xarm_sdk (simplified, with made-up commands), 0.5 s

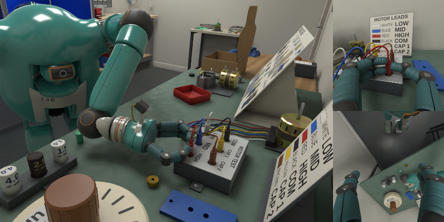R 355 -110 332, 0 0 -100, 0 100 0, 126, tips 0 -75 146, 12 74 147, -12 74 147. L 730 159 61, 76 65 -3, 65 -76 -11, 4, tips 0 11 129, 12 -10 129, -12 -11 131. Base. Camera 1033 -115 338, -75 50 -44, 53 84 5
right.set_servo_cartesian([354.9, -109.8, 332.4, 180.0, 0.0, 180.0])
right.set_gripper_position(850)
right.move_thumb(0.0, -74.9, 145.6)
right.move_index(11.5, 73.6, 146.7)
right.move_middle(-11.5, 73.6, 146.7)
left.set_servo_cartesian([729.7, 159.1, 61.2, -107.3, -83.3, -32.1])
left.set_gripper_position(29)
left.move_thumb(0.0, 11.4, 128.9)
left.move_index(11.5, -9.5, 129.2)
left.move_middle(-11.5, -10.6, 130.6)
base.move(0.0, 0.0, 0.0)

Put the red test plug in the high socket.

right.set_servo_cartesian([355.3, -109.7, 332.6, 180.0, 0.0, 180.0])
left.set_servo_cartesian([729.7, 159.1, 62.2, -107.4, -83.1, -32.0])
left.set_gripper_position(100)
left.move_thumb(0.0, 17.6, 129.1)
left.move_index(11.5, -17.4, 130.5)
left.move_middle(-11.5, -16.5, 130.6)
